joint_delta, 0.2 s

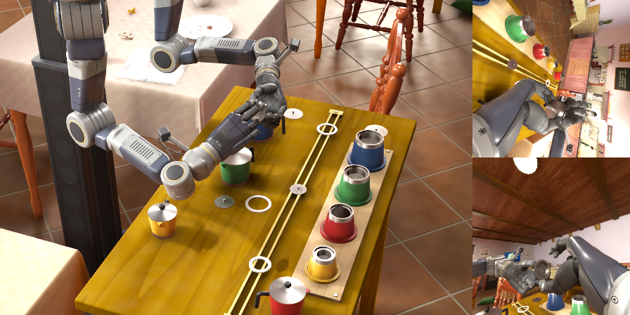R joints 58 -3 -36 86 109 -85 -64, 418 -90 233, 16 97 -20, 56 8 82, 59, tips 15 10 124, 24 84 125, 6 84 125, -10 40 66, -21 39 59. L joints -4 3 0 95 73 -72 55, 427 -36 221, -16 -97 20, -71 25 66, 35, tips 16 -22 124, 23 -72 125, 6 -72 125, -10 -43 56, -22 -42 51. Torso joints 645. Base. Camera 908 -1452 1159, -29 76 -59, 93 36 0

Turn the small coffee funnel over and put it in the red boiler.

R490496491496504518486501t500500500i500500500m500500500r500500500l500500500 L500500500500500500500485t500486497i499508498m500506498r500500500l501501500 B500500500
